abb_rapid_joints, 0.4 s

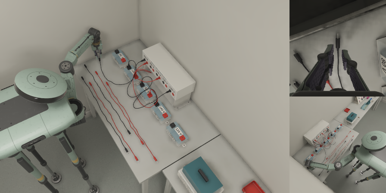R joints -81 100 91 53 -99 -95 -44, 621 539 61, 0 0 -100, 94 -33 0, 19. Torso joints 589. Base. Camera 164 -962 1669, 29 49 -82, 86 -52 0
MoveAbsJ [-80.7,100.1,91.3,53.3,-98.8,-95.1,-43.6], vmax, fine, tool0;
g_MoveTo 18.6;
Set_torso [589.1];
Set_base [0.0,0.0,0.0];

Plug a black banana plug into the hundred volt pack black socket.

MoveAbsJ [-81.7,97.3,92.8,55.6,-97.5,-91.7,-44.5], vmax, fine, tool0;
Set_base [0.2,0.2,0.0];
